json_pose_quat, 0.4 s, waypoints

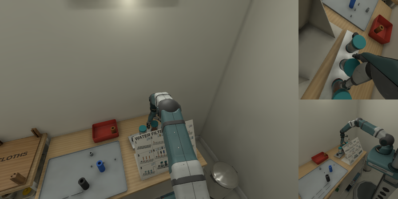R 660 -143 144, -15 -58 -80, 20 77 -60, 96, tips 12 22 127, 25 135 106, 4 146 110. Base. Camera 22 146 940, 74 -25 -62, -32 -95 0
{"arm": {"position": [0.660, -0.143, 0.144], "rotation": [0.042, -0.121, -0.941, 0.315], "gripper": 0.096, "thumb": [0.012, 0.022, 0.127], "index": [0.025, 0.135, 0.106], "middle": [0.004, 0.146, 0.110]}, "base": [0.000, 0.000, 0.000]}

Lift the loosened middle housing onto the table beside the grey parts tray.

{"arm": {"position": [0.638, -0.125, 0.139], "rotation": [0.179, -0.530, -0.786, 0.263], "thumb": [0.013, 0.021, 0.128], "index": [0.026, 0.139, 0.103]}, "base": [0.000, 0.000, -0.001]}
